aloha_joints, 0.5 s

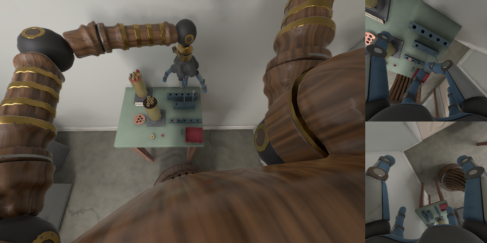R joints 30 107 84 117 72 87 -57, 108 -751 427, 0 0 -100, 0 100 0, 195, tips 0 -110 179, 109 0 179, 0 109 179, -109 0 179. L joints -1 90 -98 91 -90 82 52, 556 -223 232, 0 0 -100, 76 -64 -1, 6, tips 0 13 178, 116 0 177, 0 -13 178, -116 0 177. Torso joints 466. Base. Camera 94 -28 828, 39 -16 -91, -37 -93 0
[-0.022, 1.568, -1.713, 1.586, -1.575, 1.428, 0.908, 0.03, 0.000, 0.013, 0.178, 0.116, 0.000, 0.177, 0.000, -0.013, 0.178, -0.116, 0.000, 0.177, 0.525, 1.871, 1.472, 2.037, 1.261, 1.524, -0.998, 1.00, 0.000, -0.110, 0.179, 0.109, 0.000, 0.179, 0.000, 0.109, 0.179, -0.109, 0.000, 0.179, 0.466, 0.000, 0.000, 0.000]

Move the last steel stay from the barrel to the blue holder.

[-0.022, 1.561, -1.720, 1.585, -1.582, 1.421, 0.908, 0.00, 0.001, -0.002, 0.169, 0.116, 0.000, 0.177, -0.001, 0.008, 0.164, -0.116, 0.000, 0.176, 0.525, 1.871, 1.472, 2.037, 1.261, 1.524, -0.998, 1.00, 0.000, -0.110, 0.179, 0.109, 0.000, 0.179, 0.000, 0.109, 0.179, -0.109, 0.000, 0.179, 0.466, 0.000, 0.000, 0.000]
